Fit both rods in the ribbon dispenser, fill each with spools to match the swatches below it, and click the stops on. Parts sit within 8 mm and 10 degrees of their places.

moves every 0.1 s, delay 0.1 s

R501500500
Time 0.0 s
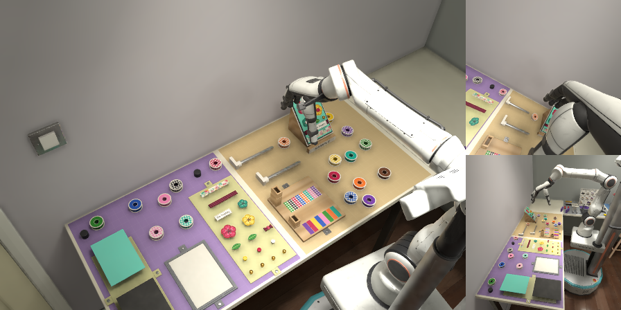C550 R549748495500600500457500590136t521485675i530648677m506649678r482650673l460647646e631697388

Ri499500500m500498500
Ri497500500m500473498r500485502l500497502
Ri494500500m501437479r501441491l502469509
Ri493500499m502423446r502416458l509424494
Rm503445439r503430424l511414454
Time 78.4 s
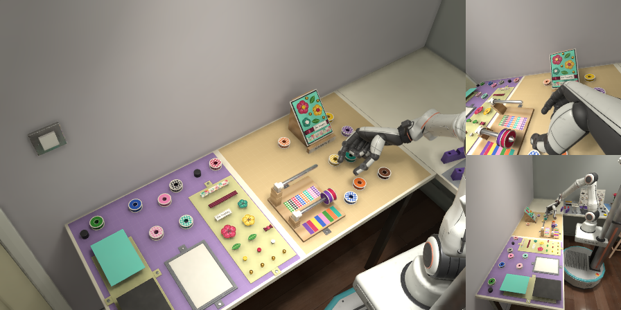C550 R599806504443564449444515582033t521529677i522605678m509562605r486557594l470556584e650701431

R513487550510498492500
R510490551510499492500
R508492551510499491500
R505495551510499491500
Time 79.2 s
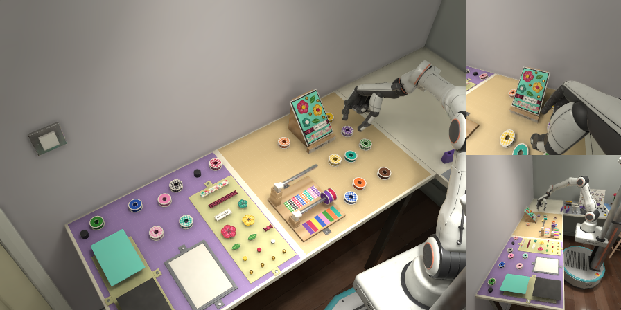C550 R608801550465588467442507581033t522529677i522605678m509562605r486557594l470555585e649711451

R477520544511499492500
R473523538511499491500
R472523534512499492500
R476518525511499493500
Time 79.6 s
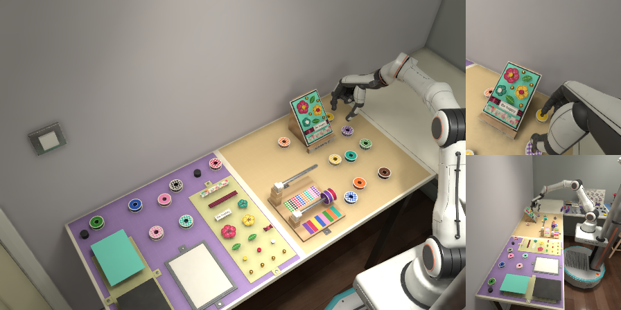C550 R601810570478595478440504580033t522529677i522605678m509562605r486557594l470555585e644720462

R484512515508500495500
R491505507506500497500
R496502501
hold
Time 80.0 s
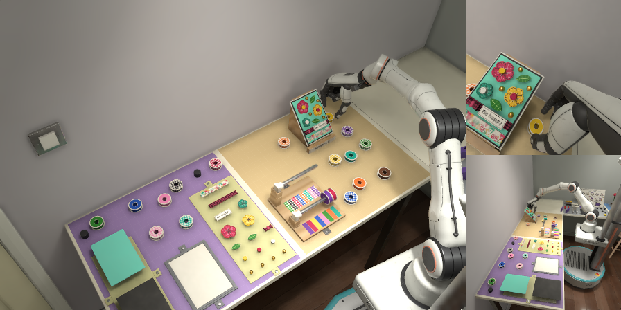C550 R594816579486598488439501579033t522529677i522605678m509562605r486557594l470555585e639724466

hold
R499507499
R498514499
R499518499
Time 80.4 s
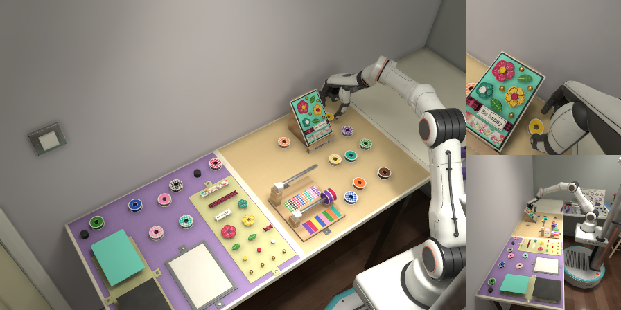C550 R594817579486599490439500579033t522529677i522605678m509562605r486557594l470555585e639724466

R500516499t500504500i500496500
R500513499t500506500i500494500
R500509499t500506500i500494500
R500504499t500505500i500493500
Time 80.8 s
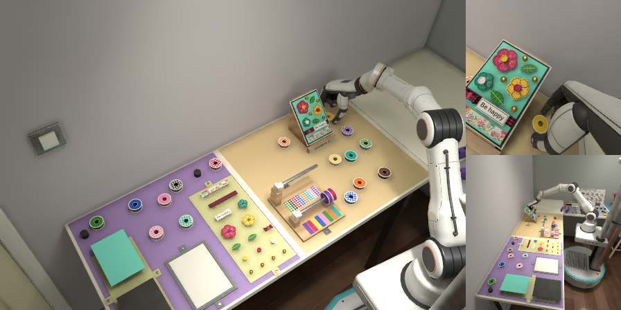C550 R593825579486598489439500579028t522532677i522602679m509562605r486557594l470555585e638726468

Rt500505500i500493500
Rt500503499i500496499
Rt500507498i500493498m500500497r500501497l500501498
R501499499t500511497i501490497m500499495r500500496l501500496
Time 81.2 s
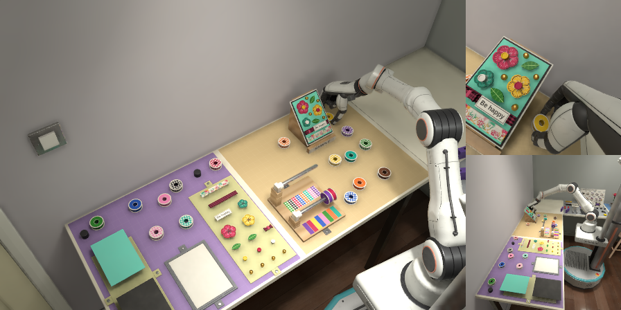C550 R593826579486598490439500579024t522535677i522598679m509562605r486557594l470555585e638726468

R503495500500499500500m500500495r500500496l501501496
R506491502500497500500t500512498i501489498m500500495r500500496l501501496
R517490506500493500500m500500495r500500496l501501496
R528492509500488500500t501511498m500500496r500500496
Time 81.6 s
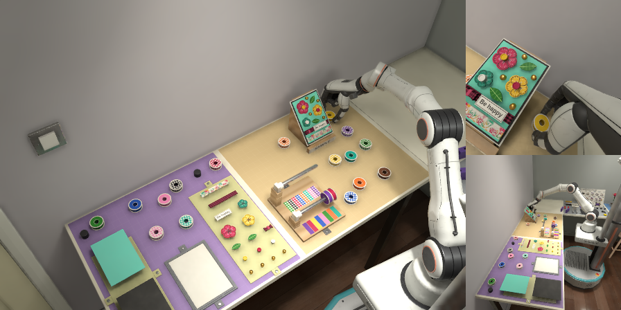C550 R595824580487599489436500577022t521536677i521598678m509562599r486557588l470557579e639726468

R535496512500484501500m500500496r499501496l500501497
R535502512500484501500m500500496r499501496l500500497
R528507509499487500500m500500496r499501496l500501497
R518508505499492500500m500501496r500501496l500501497
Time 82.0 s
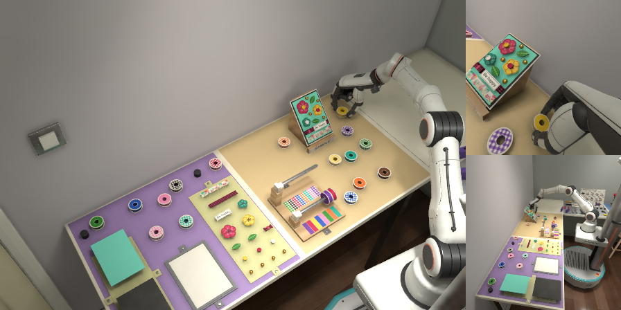C550 R610823585489599487421499561022t522536677i521598678m509562593r486558583l470557575e646736476

R508507502500496500500
R503503500t500508498i501492498r500501499
Rt500503500i500497500m500500501r500500501l500500501
R500500499t500499500i500501500m500499502l500499501
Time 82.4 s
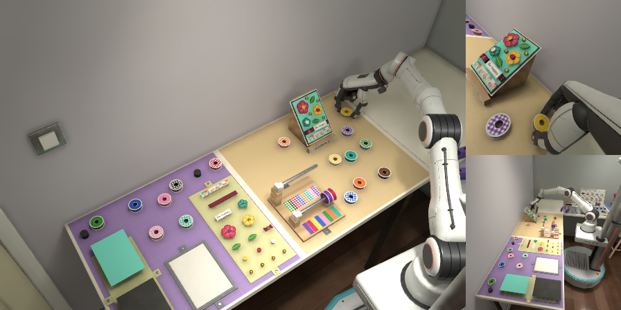C550 R613826586490598486418500557023t521536677i521598678m509563590r486558581l469558573e648743480

Rt500499500i500501500r500499501
Rt500498500i500502500
Rt500497500i500502500
Rt500494500i500505500m500500502r500500502l501500502
Rt500491500i500505500m500500507r500498504l500500504
Rt500491500m500500509r499501506l501499504
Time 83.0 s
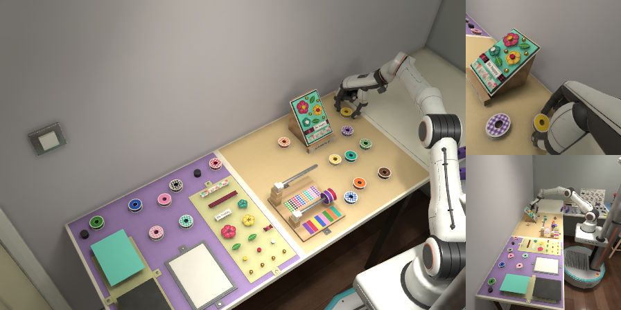C550 R613826586490599486418500557027t521533677i521602679m509562592r486557582l469557574e648743480

Rm500500509r500500506l500499502
Rt500496500m500500506l500500502
Rt500498500i501500499r500500503l500500502
R500499499501500499500t500499500m500501502r500500503
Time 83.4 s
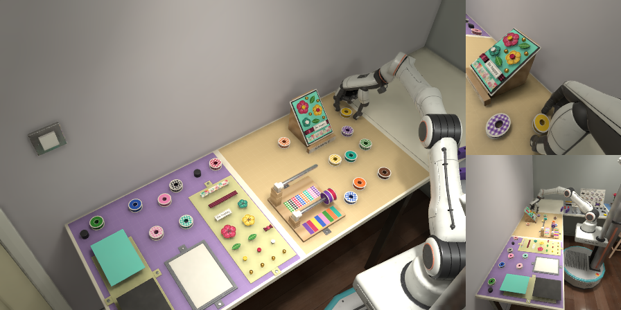C550 R613826586490599486418500557036t521525677i521605679m509561603r486557589l469557578e648743480

R499499498506500496500r500500503l501500502
R497498496513500492500t500501500r500500503l501500502
R497498494516500490500t499501500l500500502
R497498494516500489500t499502500l500500502
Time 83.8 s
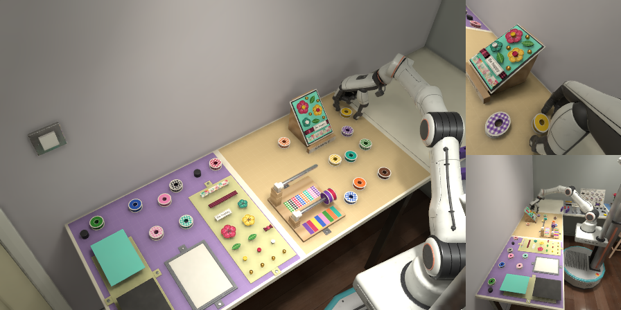C550 R613826586496600495418500557037t522525676i522605678m509562605r486557593l470557581e646735475

R497499495516500489500t499502500
R496499495517500489500t499502500l501499502
R497500495516500489500t500502500
R497500495515500490500t500502500
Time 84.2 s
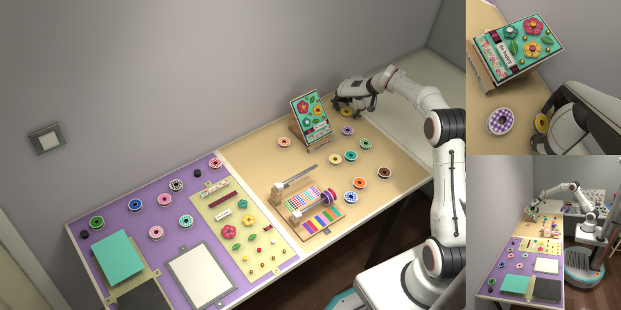C550 R612826585513597519418500557035t521527676i522605678m509562605r486557594l469556583e642722465

R498500497510499493500
hold
hold
Rt500499500
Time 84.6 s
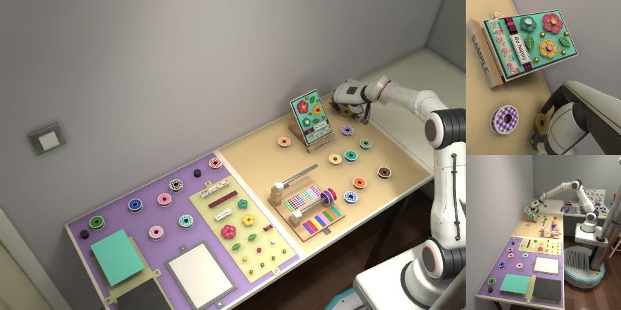C550 R612826585522592533418500557034t521528676i522605678m509562605r486557594l470556584e639717459

Rt500502500i499499500
R501498500t500505500i499497500
R501498501
Rt500504500i500496500
Rt500504500i500496500
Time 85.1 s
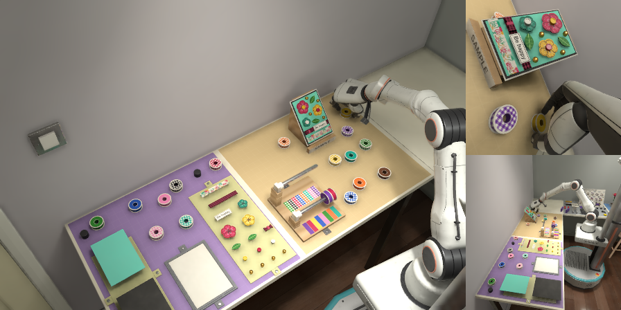C550 R612826586522592532418500557029t521532677i521603678m509562605r486557594l470556584e640718459

hold
Rt500504500i500497500
Rt500499500i500501500
Rt500502500i500497500r500500499
R500496499t501506499i501493499m500500496r500500496l500500497
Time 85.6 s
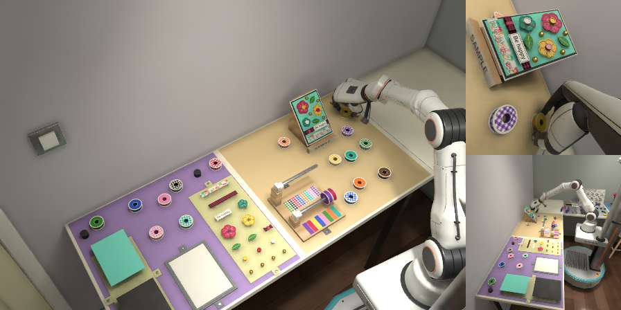C550 R612826586522592532418500557024t521536677i521601678m509562605r486557594l470556584e640718460

R500491499t501510498i501490498l501500496
R502486495498500503500m500500495r500500496l501501496
R504483489495500508500t501510498i501491499m500500495r500500496l501501496
R506482481492500512500r500500496
